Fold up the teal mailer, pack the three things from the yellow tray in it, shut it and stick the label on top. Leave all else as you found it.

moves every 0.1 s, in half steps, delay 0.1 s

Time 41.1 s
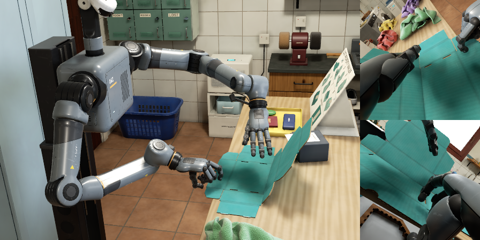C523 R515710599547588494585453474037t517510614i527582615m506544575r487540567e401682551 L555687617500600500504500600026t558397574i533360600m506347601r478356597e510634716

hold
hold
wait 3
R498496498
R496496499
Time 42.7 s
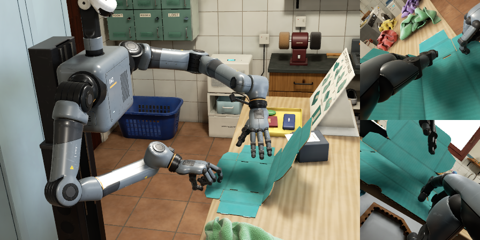C523 R515711599547588494584453474037t517510614i527582615m506544575r487540567e400682551 L555687617500600500504500600044t579431597i531377615m506363615r479365606e510634716

Lt441567517i499512506m500523507r502517509
Lt459535502m500513503r501515506
Lt485515496
L500502500t494500500i500503501m500504500r501507502
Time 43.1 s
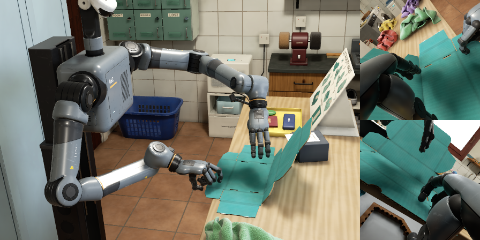C523 R515711599547588494584453474037t517510614i527582615m506544575r487540567e400682551 L555687617500600500504500600096t521509623i529394624m506392624r482390620e510634716

L500522500t497496500i499505501m500506500r501507501
L500546500t498495501
L502556500i500503500m500506501r500505500
L502556500t500495501i500498499m500501500r500503500e496520493
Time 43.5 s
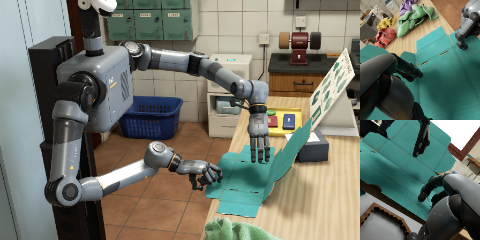C523 R515711599547588494584453474037t517510614i527582615m506544575r487540567e400682551 L555694617500600500504500600089t517506623i528403626m506398624r482398621e510636715

L500556500t500499500i501495498m500502500r500501500e496518493
L500554500t500498501m500500499r500501500e495520493
L500536500t500495501i500497499m500502500
Lt500501499i500497498m500501500
